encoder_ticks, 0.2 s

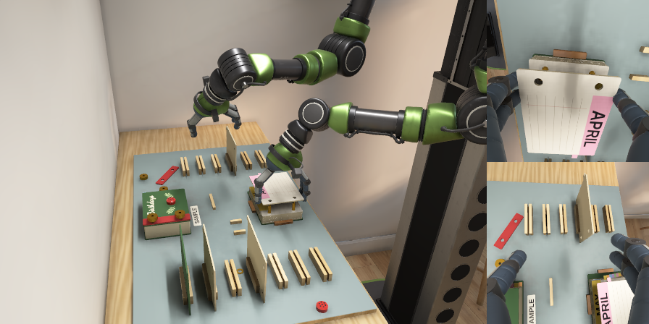R joints -22 15 83 143 79 7, 560 -165 1025, -16 -57 -81, -98 0 20, 102, tips 0 -60 146, 12 59 147, -12 59 147. L joints -37 -7 93 153 54 47, 420 17 896, 1 -3 -100, 100 0 1, 104, tips 0 61 145, 12 -59 147, -12 -60 146. Torso joints 817. Base. Camera 726 867 1484, -21 -85 -48, -97 23 1
1795,2224,2992,3673,2944,2131,102,0,-60,146,12,59,147,-12,59,147,1631,1970,3103,3787,2662,2585,104,0,61,145,12,-59,147,-12,-60,146,817,0,0,2048

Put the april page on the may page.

1795,2224,2992,3673,2944,2131,119,0,-69,146,12,68,147,-12,68,147,1631,1974,3070,3777,2637,2601,89,0,45,147,12,-47,148,-12,-46,148,817,0,0,2048
